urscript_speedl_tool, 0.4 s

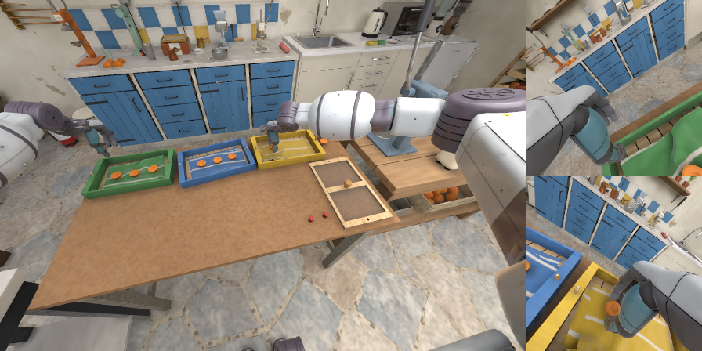R 48 565 669, -1 100 0, -19 -1 98, 32, tips 21 29 153, 30 82 154, 6 81 154. L -671 507 582, 1 100 -1, 23 -1 -97, 50, tips 21 -23 153, 30 -93 154, 6 -94 155. Base. Head -12 50. Camera 601, 0 77 64, 100 0 0

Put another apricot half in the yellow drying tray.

speedl(in_tool([0.000, 0.000, 0.000, 0.00, 0.00, 0.00]), a=5) # right
rq_move(190) # right
set_thumb([0.002, -0.008, 0.001]) # right
set_index([0.000, 0.005, 0.002]) # right
set_middle([0.000, 0.000, 0.000]) # right
speedl(in_tool([0.000, 0.000, 0.000, 0.00, 0.00, 0.00]), a=5) # left
rq_move(147) # left
set_thumb([0.000, 0.000, 0.000]) # left
set_index([0.000, 0.000, 0.000]) # left
set_middle([0.000, 0.000, 0.000]) # left
set_base([0.000, 0.000, 0.000])
set_head([0.00, 0.00])
